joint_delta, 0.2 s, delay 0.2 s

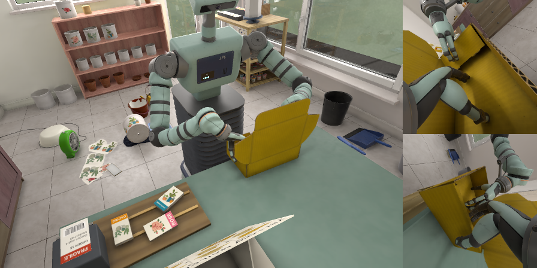R joints 39 27 -16 114 80 -97 -23, 519 -99 834, 47 -1 -88, 4 100 0, 48, tips 13 9 104, 18 71 105, 4 70 106. L joints 57 36 -42 96 93 -79 -1, 513 38 793, 1 -2 -100, -23 97 -3, 81, tips 13 9 103, 18 -89 104, 3 -90 105. Torso joints 174. Base. Camera 1093 -465 1467, -75 28 -60, 41 91 -9

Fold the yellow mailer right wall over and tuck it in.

R481497500486484523465482t500517500i500503500m500495500 L500495493490495497500500t503498500i500500500m500502502
